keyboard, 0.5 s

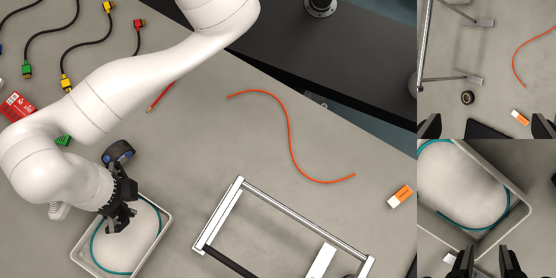R -162 819 68, 20 98 -9, -8 11 99, 26. L 337 606 178, -39 85 -36, 30 48 82, 85. Camera 948, 0 97 23, 100 0 0

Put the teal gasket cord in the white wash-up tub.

R> d7 r58 w36 k16 e4 j8
